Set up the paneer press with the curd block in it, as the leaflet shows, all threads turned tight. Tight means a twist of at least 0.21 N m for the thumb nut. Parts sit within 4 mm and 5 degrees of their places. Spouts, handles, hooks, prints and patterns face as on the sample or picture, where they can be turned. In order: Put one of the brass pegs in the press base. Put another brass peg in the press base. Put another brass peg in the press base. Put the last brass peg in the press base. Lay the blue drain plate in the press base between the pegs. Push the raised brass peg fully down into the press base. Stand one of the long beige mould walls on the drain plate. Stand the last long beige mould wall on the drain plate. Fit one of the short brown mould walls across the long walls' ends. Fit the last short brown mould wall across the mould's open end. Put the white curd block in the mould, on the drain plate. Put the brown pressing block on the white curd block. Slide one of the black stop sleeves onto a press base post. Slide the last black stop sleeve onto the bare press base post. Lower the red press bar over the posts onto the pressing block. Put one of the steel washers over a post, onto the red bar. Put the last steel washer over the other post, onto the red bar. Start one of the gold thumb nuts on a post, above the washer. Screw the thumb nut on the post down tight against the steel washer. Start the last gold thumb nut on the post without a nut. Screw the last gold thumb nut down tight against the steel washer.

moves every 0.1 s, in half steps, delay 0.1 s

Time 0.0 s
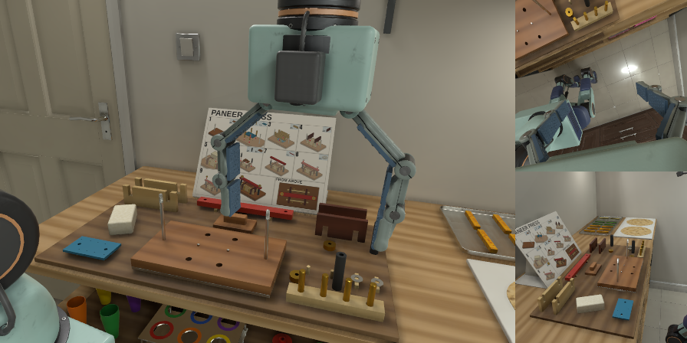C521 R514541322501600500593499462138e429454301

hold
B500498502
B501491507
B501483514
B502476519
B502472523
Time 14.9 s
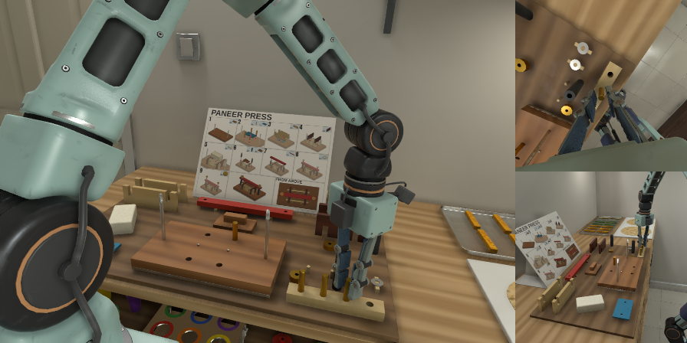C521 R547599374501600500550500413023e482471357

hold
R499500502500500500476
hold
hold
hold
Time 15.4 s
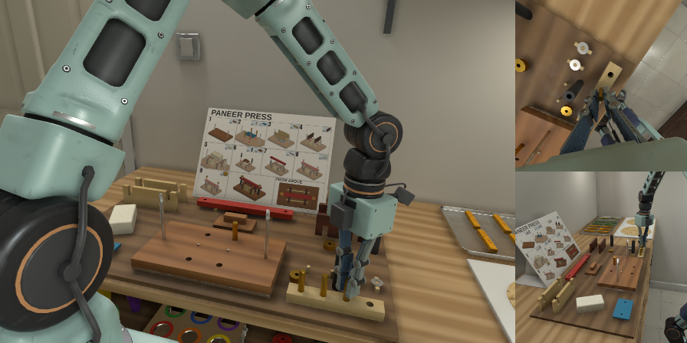C521 R546599374501600500550500413011e482471357

hold
hold
hold
hold
R500486500
R499470502
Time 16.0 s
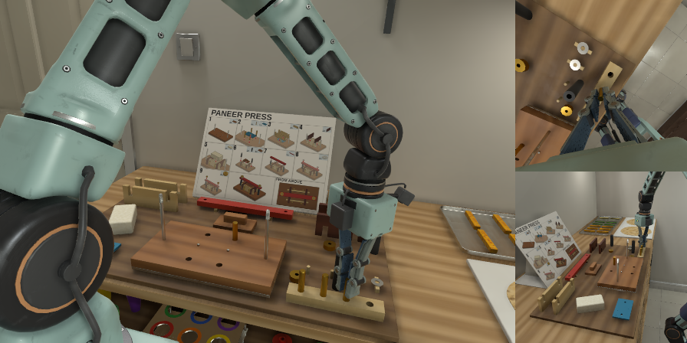C521 R546599374501600500550500413010e482471357

R495454506
R489442517
R475432534
R462426550
R452432565
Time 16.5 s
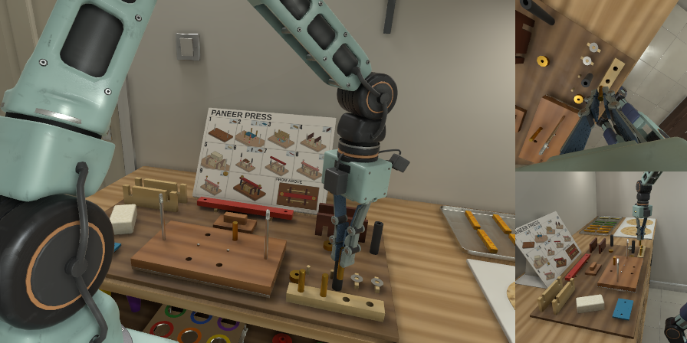C521 R542584379501600500550500413010e475466353

R444446577
R438468583
R433488584
R426498581e466506521
R417500576e462504516
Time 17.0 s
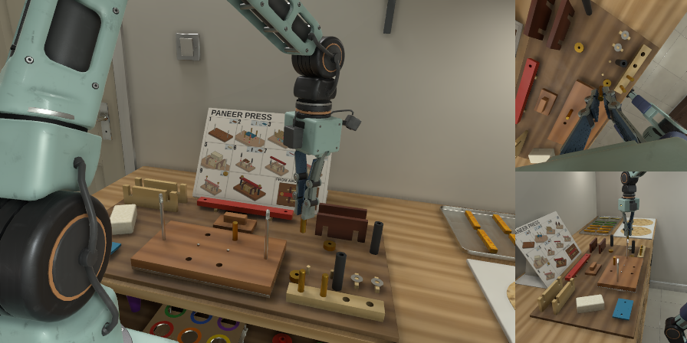C521 R526574401501600500550499413010e464463352

R408500562502500501500e463500505
R402500552
R396502542
R395506535
R397520532
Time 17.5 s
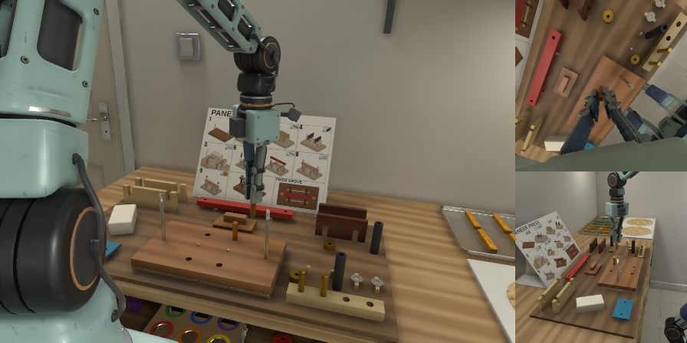C521 R499574416501600501550500413010e454463354

R405538527
R418552522
R437556517
R463546510
R484532505
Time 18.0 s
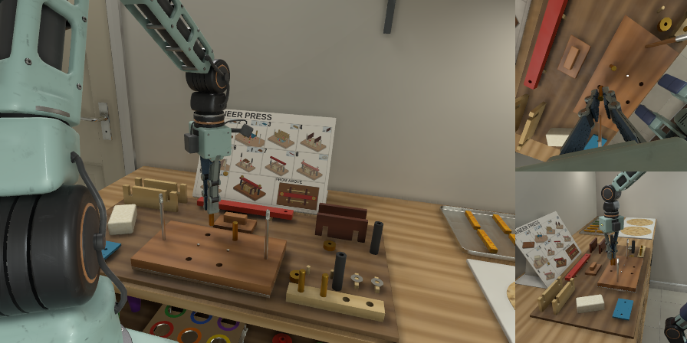C521 R477586423501600500550500413010e445465357

R495516502
hold
hold
hold
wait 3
R500500500503500499500
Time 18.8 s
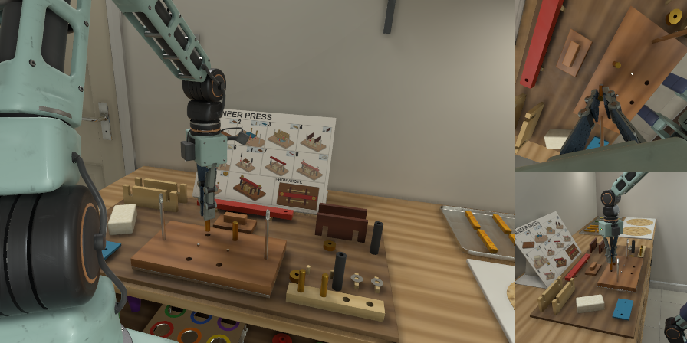C521 R476589423500600501550501413010e445466359

R499500497505500496500
R499502497505500496500
R498506499
R500512500
R502512501
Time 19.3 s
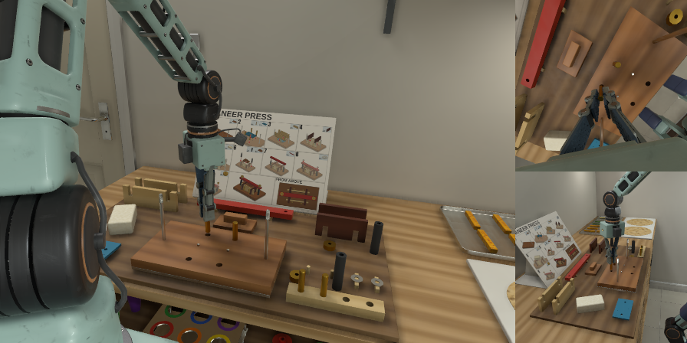C521 R475590423502600504550502413010e444466358

R500510500
R500510500
R500512500
R500514500
R502514501
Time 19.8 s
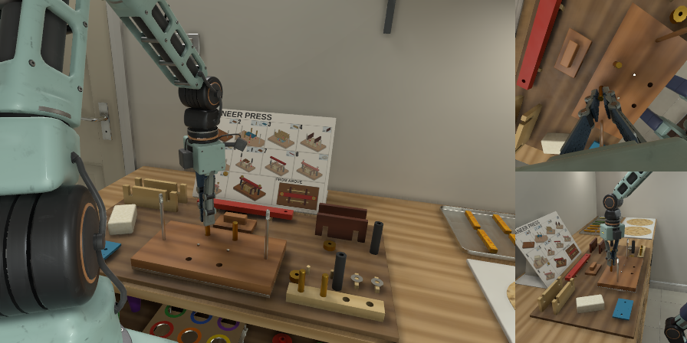C521 R475593423502600504550502413010e444467359

R502516501
R502514501
hold
hold
hold
R502502501500500500513
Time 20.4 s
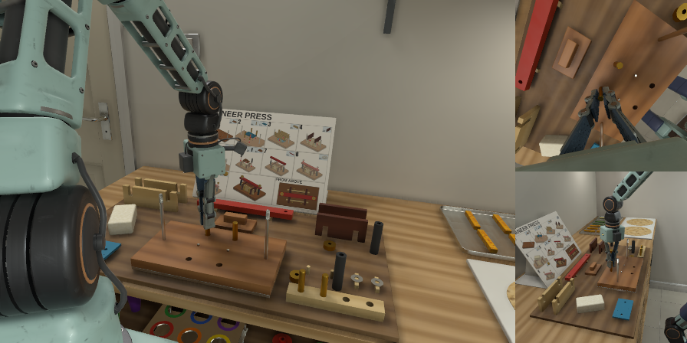C521 R475595423502600504550502413010e444468361

R502498501
hold
hold
hold
hold
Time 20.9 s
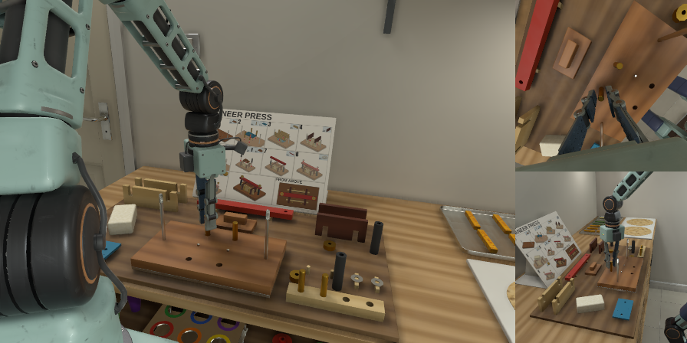C521 R476594423502600504550502413023e444467361

hold
R500486500
R500474500
R501466498
R503468495
R510478481
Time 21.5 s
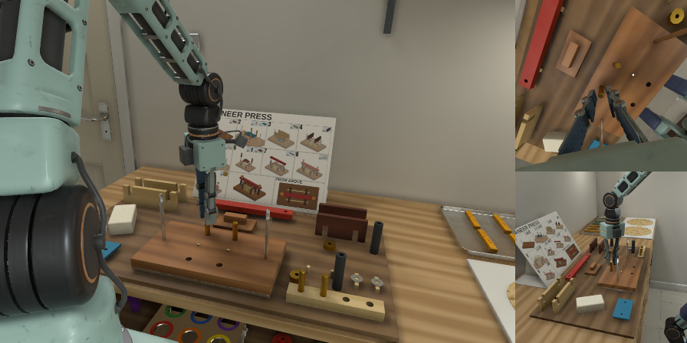C521 R476590423502600504550502413023e445466358

R522488462
R537494438
R550498418497500501500e519478460
R558500411
R564500409
